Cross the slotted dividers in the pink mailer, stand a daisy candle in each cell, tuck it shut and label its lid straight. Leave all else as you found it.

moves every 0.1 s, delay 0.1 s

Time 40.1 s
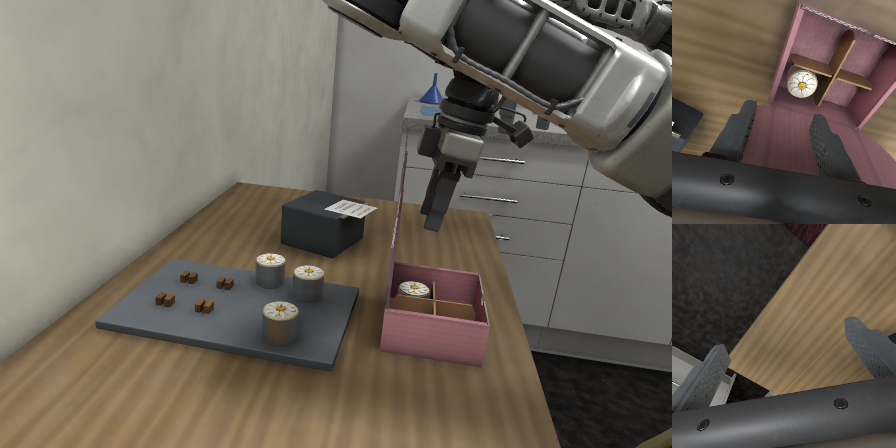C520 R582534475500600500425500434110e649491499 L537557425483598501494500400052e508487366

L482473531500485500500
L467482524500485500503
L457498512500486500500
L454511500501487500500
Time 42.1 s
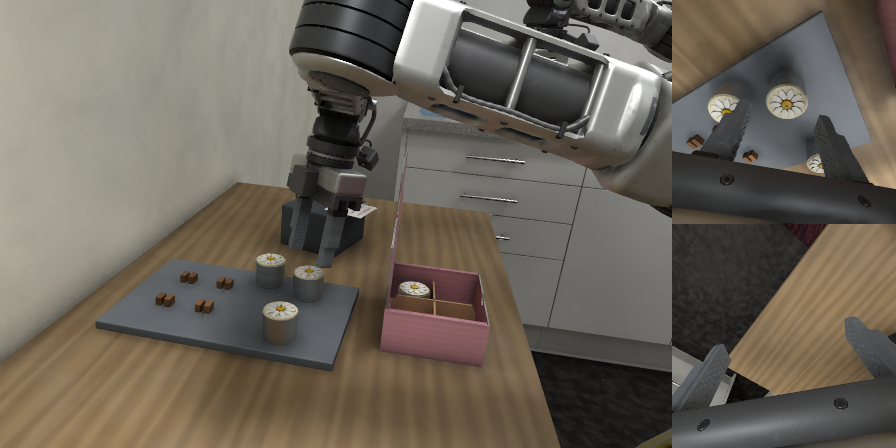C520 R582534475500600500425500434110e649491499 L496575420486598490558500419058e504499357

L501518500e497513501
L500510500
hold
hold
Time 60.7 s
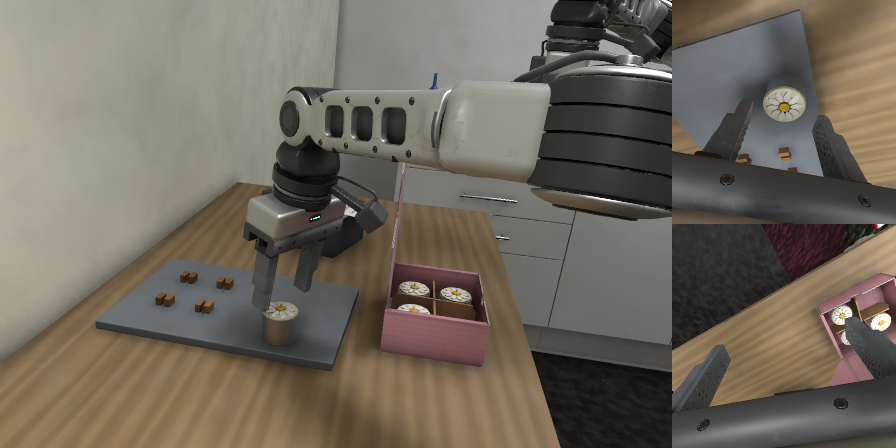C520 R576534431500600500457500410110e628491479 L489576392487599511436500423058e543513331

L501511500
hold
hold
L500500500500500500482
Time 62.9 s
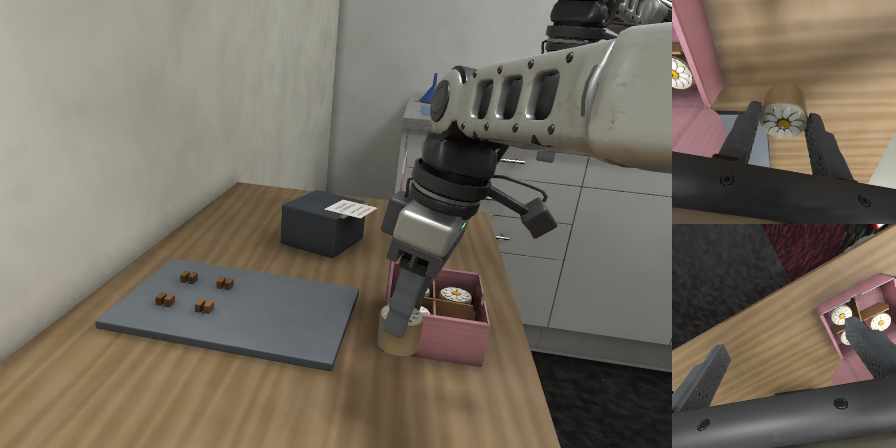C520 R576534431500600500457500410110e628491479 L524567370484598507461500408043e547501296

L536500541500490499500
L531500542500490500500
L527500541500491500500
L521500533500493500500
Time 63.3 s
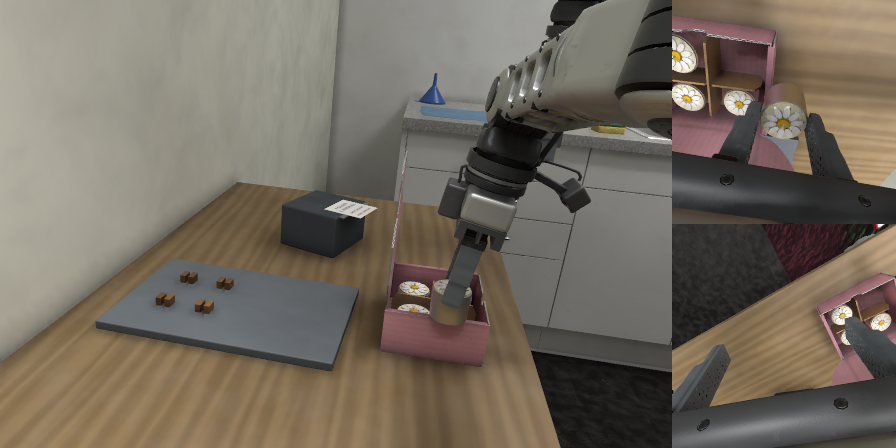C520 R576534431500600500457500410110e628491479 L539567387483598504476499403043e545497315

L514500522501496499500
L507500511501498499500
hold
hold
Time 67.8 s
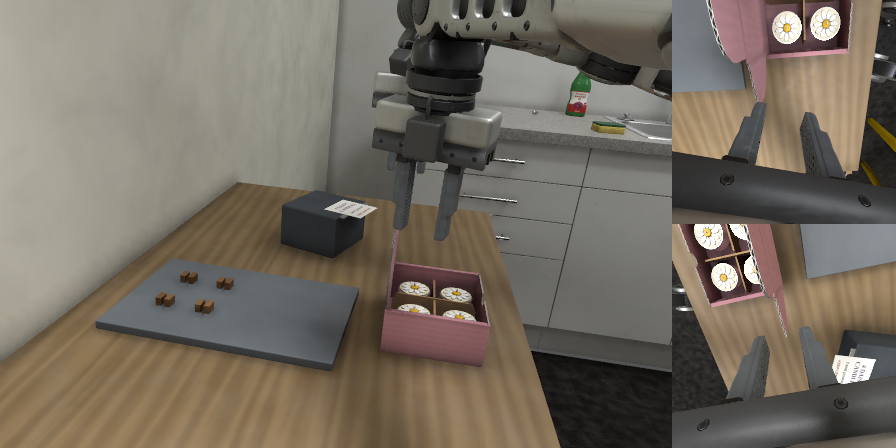C520 R528545436499599490401500516030e600499452 L525547381500600507591503458034e547492309

L491495499502483498496
R500500500 L489495501501484498500
L490497506501488498500
L495500514
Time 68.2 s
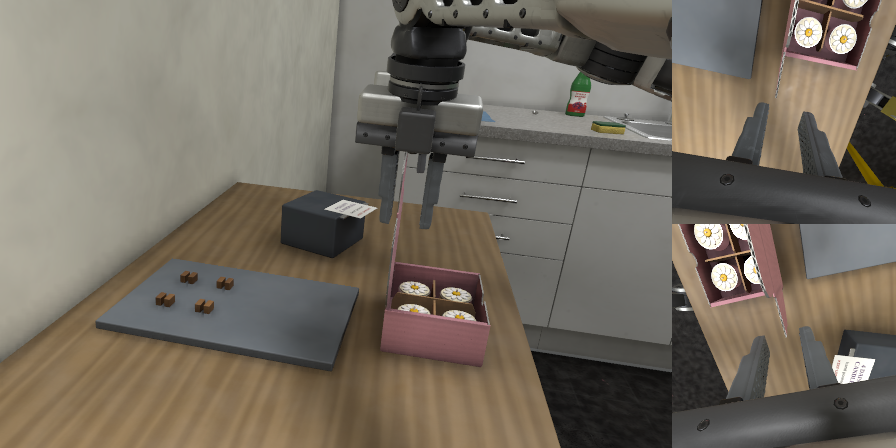C520 R528545436499599490401500516030e600499452 L521545381501600510598500482030e547491308

L499502514
L500502508
hold
hold
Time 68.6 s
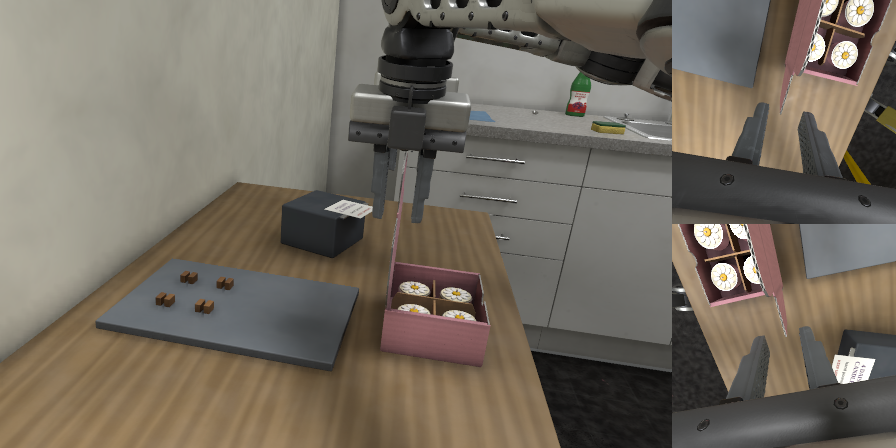C520 R528545436499599490401500516030e600499452 L520545385502599510599500484030e547491313

hold
R500506499500501500497 L500506500
R500513498 L500513500500501500489
R500517497500500500491 L500517501
R500518498500500500485 L500517501500500500494
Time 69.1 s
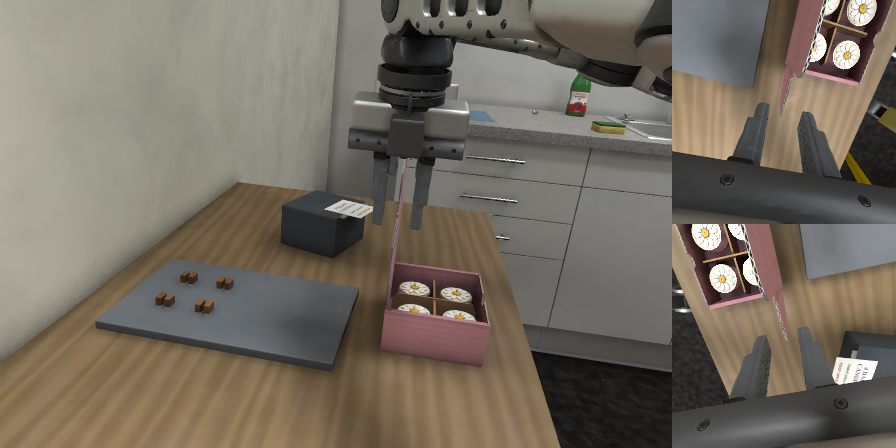C520 R528548436499599490401500517027e600500453 L520548385502599510599500483018e546493313

R500516498e501503502 L500516501
R500512498 L500512501
R500506499 L501507501
hold
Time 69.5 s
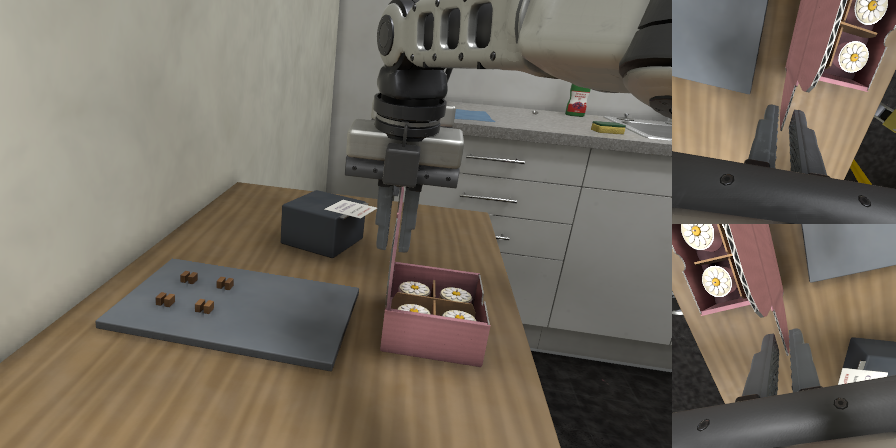C520 R528554435499599490401500517012e600502454 L520554386502599510599500483012e545495313

hold
hold
R500500500500500500497 L500500500500500500497
hold
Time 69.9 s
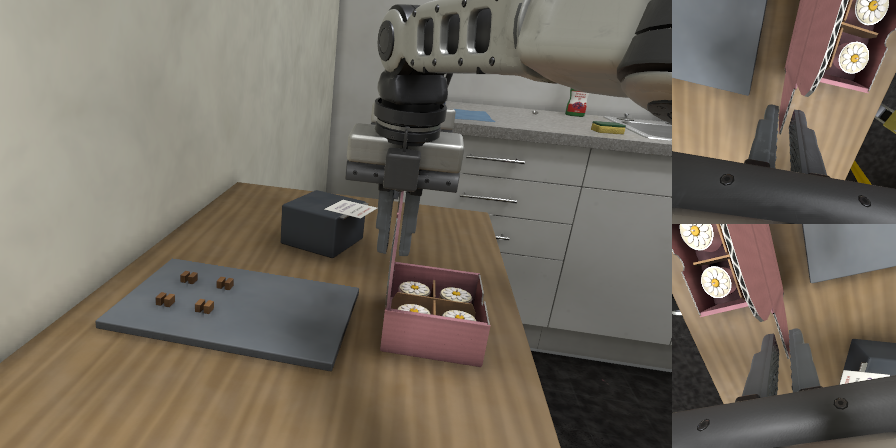C520 R528555435499599490401500517012e600503454 L520555386502599510599500483011e545496313

R500500500500500500497 L500500500500500500497
hold
R500500500500500500497 L500500500500500500497
hold
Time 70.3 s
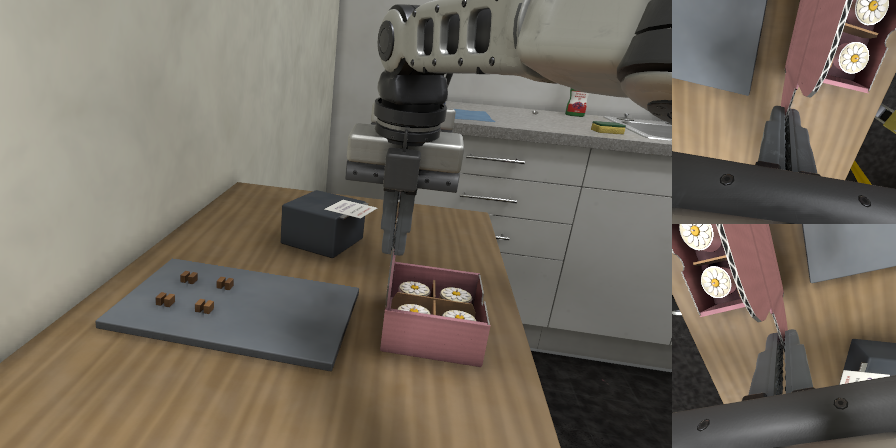C520 R528555435499599490401500517001e600503454 L520555386502599510599500483001e545496313

hold
hold
R501500499500504500500 L501500499500496500500
R503500499500508500500 L502500499500492500500
R504500498500512500500 L504500499500488500500
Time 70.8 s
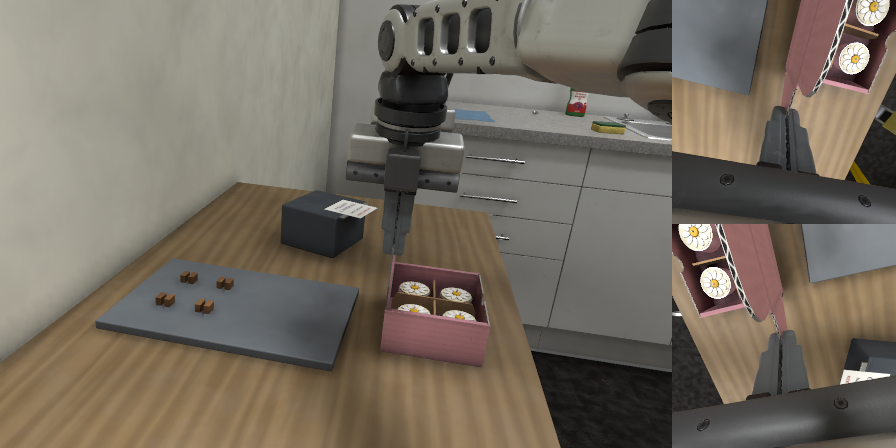C520 R528555435498599490402500519001e600502455 L520555386501599510599500485001e545495313

R505500498500515500500 L505500500500485500500
R505500498500517501500 L506500500500483501500e503492498
R506500497500518501500 L506500500501482501500
R506500497500518501500 L507500501501482501500
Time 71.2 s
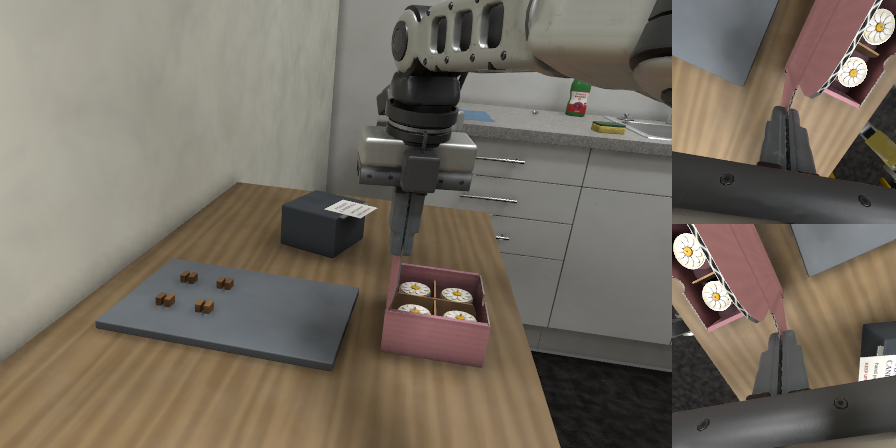C520 R530555434495599491408499540001e603501458 L522555386498599510600501507001e546493312

R506500497500518502500 L507500501501482501500
R506500496500518502500 L507500501501482502500
R505500496500518502500 L507500501501482502500
R505501495499518502500 L507500502501482502500
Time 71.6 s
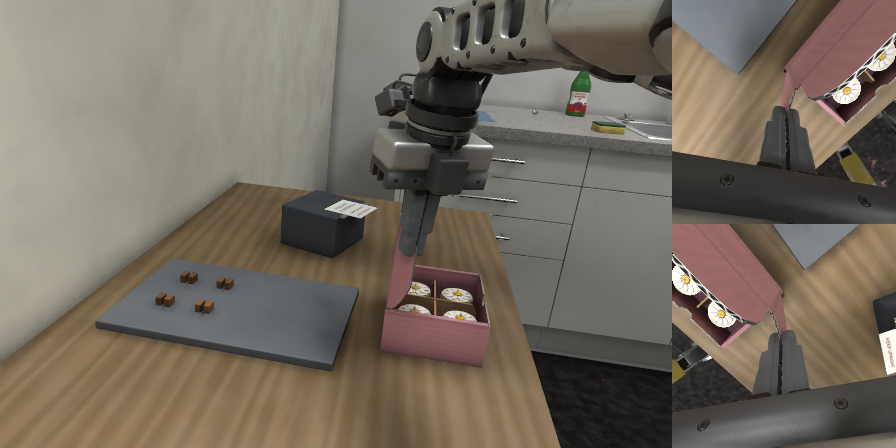C520 R533555433490599493422497563001e606498462 L525555386493599510594503534001e547491311

R506501495499518503500 L507501502502482502500
R506501495500518503500 L507501503502482503500
R505501495499518503500 L507501503502482503500
R505501495499518504500 L507501503503483503500e504490505
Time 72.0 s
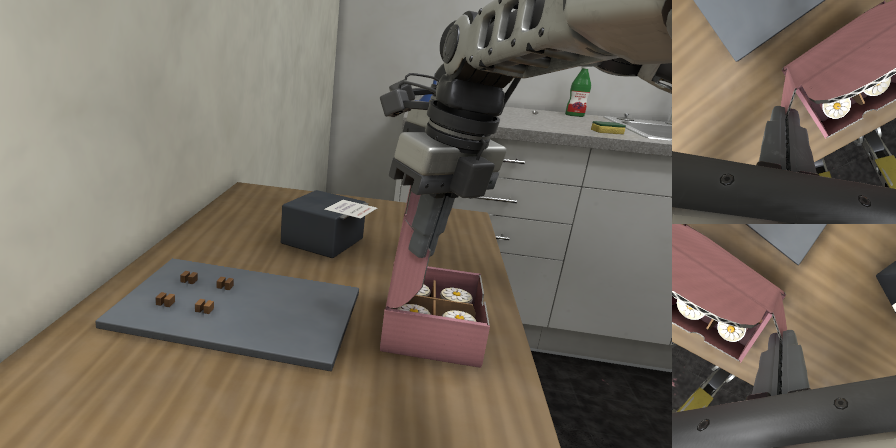C520 R536556431484599495443494582001e609496465 L528556387486599510581506558001e548488312

R505501494499517504500 L507501503503483503500
R505502494499517504500 L507501503503482504500
R505503494498517505500 L507502503503482504500
R505502494498517505500 L507502504504483504500
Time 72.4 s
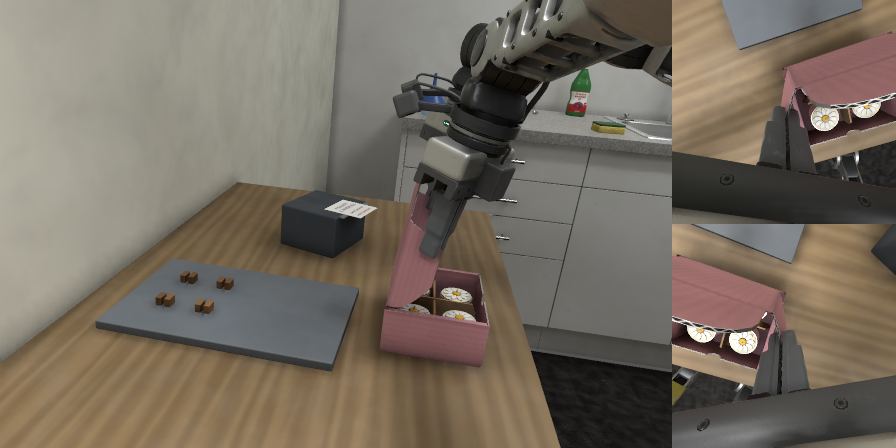C520 R538556429477597499466493594001e611493467 L531556388478597509563507578001e550484314

R504502493498517505500e504491499 L507502504504483504500
R504503493498517506500e503490498 L506503504505483504500
R504503494497517506500 L506503504505483504500
R504503494497517506500 L506503504505484505500
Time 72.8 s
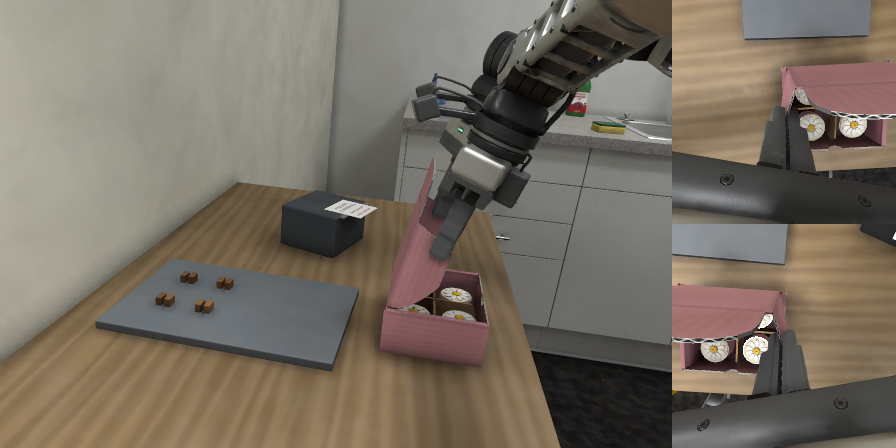C520 R540557426469595503492494600001e613490467 L534557390470595508540505592001e551481318

R504503494497516507500 L506503504505484505500
R505505495498513509500 L507505503506487508500
R506507496499509512500 L508507501505491510500
R508509497501505514500 L509508499505495514500
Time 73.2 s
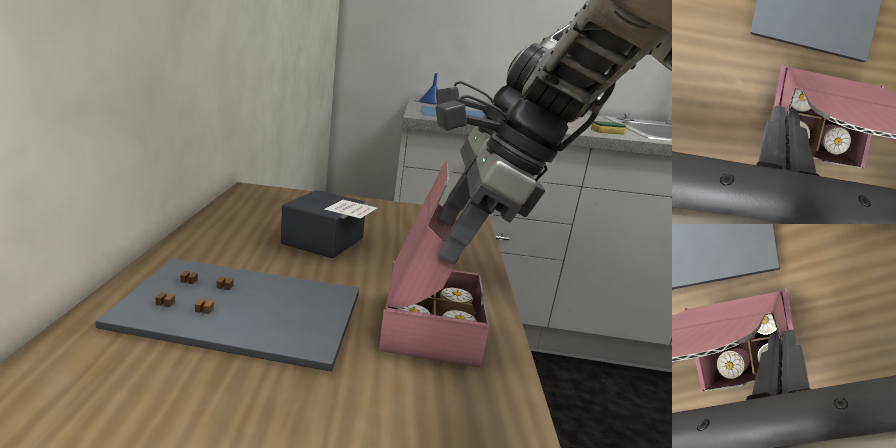C520 R542559424459591507516499599001e615487467 L536559392459591507518500598001e552479323

R509511498503502516500 L510510498504498516500e509493522
R510512498504501517500 L509512498504500517500e509496527
R509513498504500517500 L508512498504500517500e507502530
R508513498504500516500e496515504 L507512498504500516500e501513530
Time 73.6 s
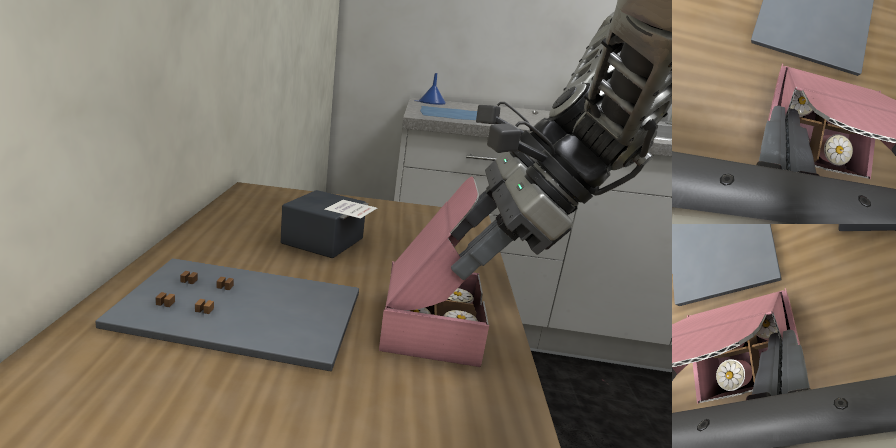C520 R546563423438578511520501598001e617488469 L540563391438578510514498599001e555476332

R506512499503500515500e494518504 L506512498503500515500e496522527
R504509499502500511500 L505509499502499512500e495522521
R503506499501500507500 L503506500502499508500e496516513
R502503499501500503500 L502503500
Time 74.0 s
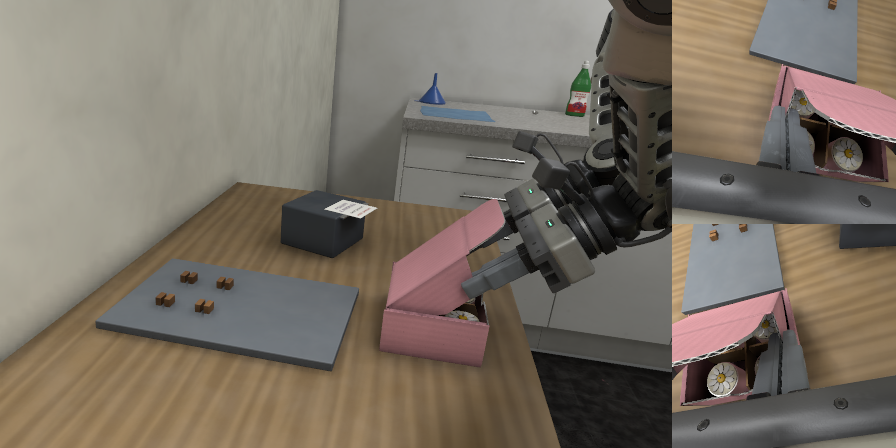C520 R548568422422561514519502598001e614495470 L543568391422561513515498599001e554484344

hold
L500500500
hold
L500500500500500500514
hold
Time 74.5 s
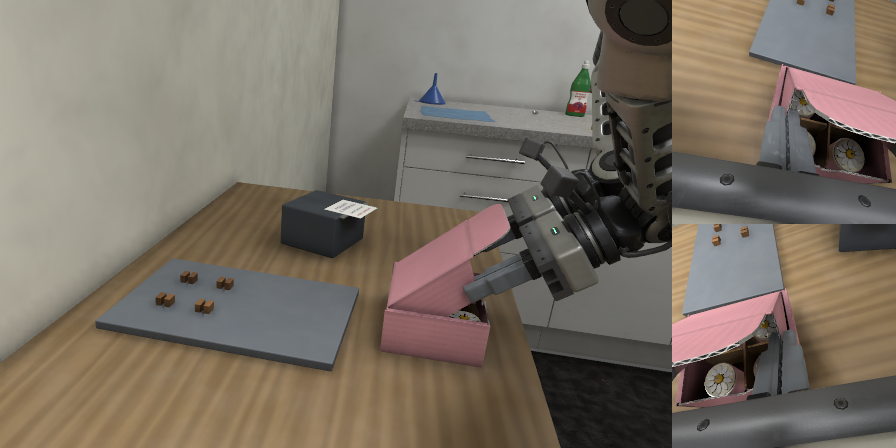C520 R549569422420559514519502598001e614497471 L544569391420559513515497599001e553486345

hold
hold
hold
hold
L501499499
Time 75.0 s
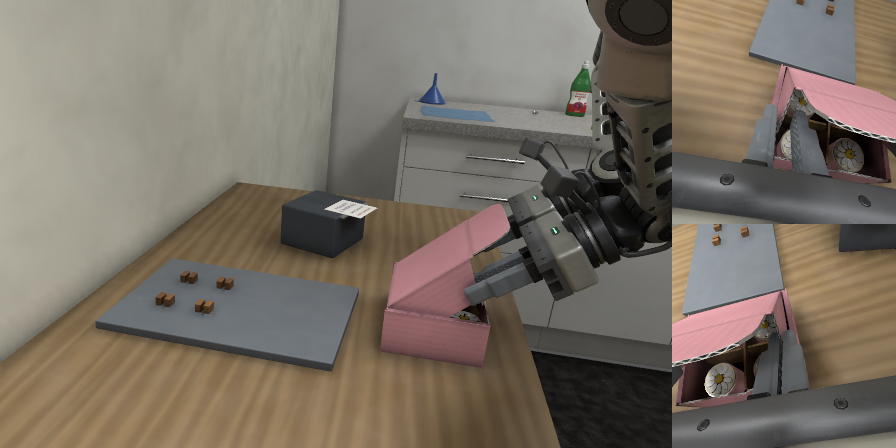C520 R549569422420559514519502598001e614497471 L544569391420559513515497599015e553486345

L508494497e497502497
L514488493e494505492
L508488482500502498503
L497490475500504496508
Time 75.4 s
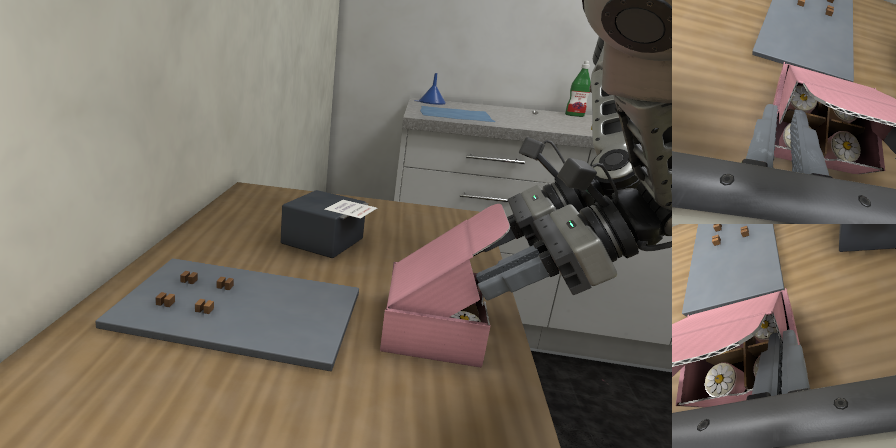C520 R549569422420559514519502598001e614497470 L548566389421559514515497599015e552487343

L490494481500507492500
L488497492500510489507
L486497498500512487500
L484497499501513486506e496511435
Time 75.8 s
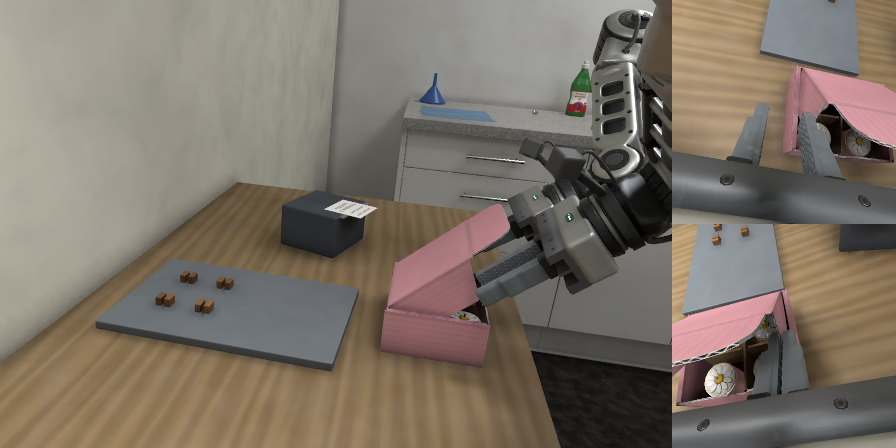C520 R549569422420559514519502598001e614497471 L544563382431569523526494596030e550483323

L484497500501513486500e496523438
L484498500501513486506e501521449
L485499502501513486500e503519462
L486499504501513487506e502518473
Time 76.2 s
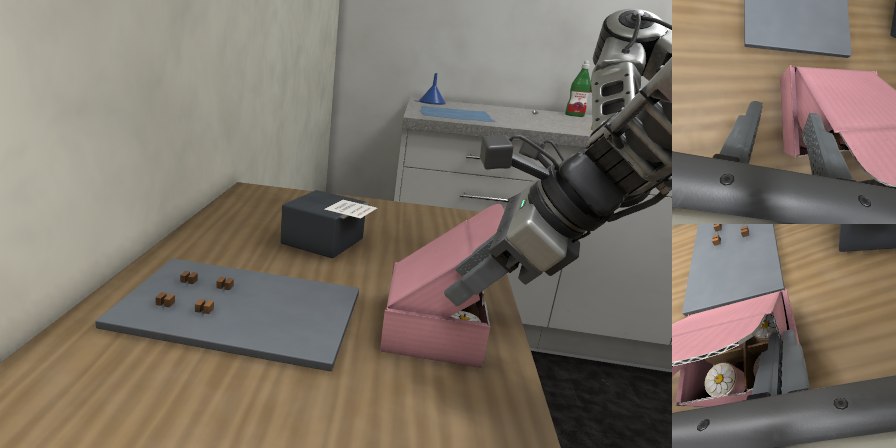C520 R549569422420559514519502598001e614497471 L537562381453581536542484589042e551490298

L487500506503514489500e502513481
L488501508506514491505
L488501511509513492500
L489502513511513493506
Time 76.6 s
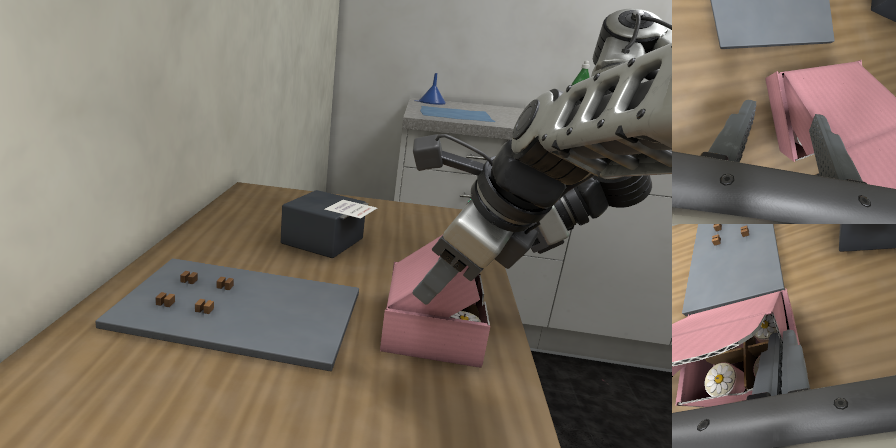C520 R549569422420559514519502598001e614497470 L531562384475583550555470578053e552496288

L490503515512513494500
L491504516513513495505
L492504517513512495500
L493504517513512495505
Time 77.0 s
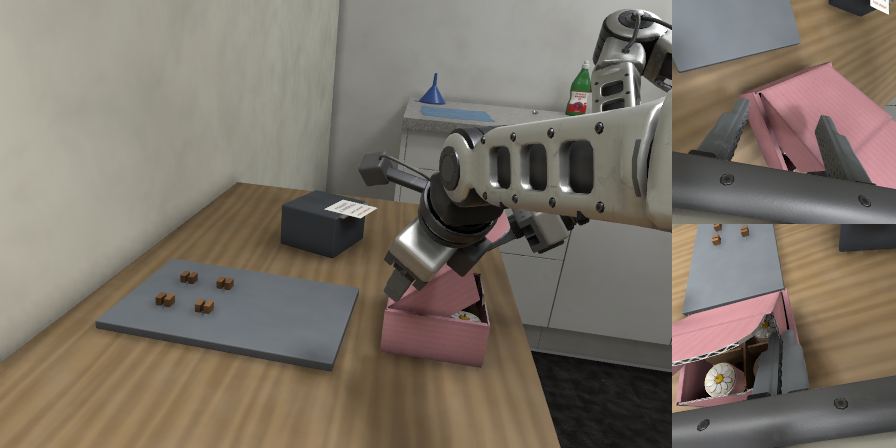C520 R549569422420559514519502598001e614497470 L526564391493573568565452559064e551504286

L495504517513513494500
L498505518512513494500
L501509526508509497500
L505512534504505499500
